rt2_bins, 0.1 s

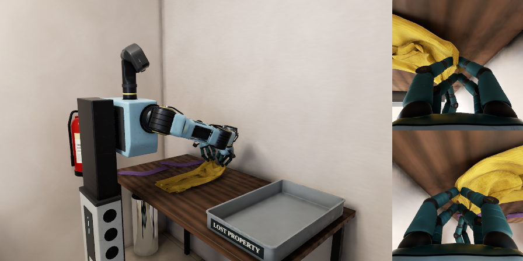R 617 -36 82, 16 38 -91, -96 29 -5, 0, tips 18 -5 132, 19 11 132, -19 5 133, -19 -5 133. L 621 74 81, 16 -38 -91, 95 30 4, 1, tips 19 5 132, 19 -12 131, -19 -5 132, -19 6 132. Base. Camera -483 -1104 562, 63 75 -18, 77 -64 0

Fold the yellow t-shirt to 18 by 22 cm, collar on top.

0 122 128 137 126 126 131 255 128 128 128 128 128 128 128 128 128 128 128 128 123 128 136 131 126 125 255 128 128 128 128 128 128 128 128 128 128 128 128 128 128 128
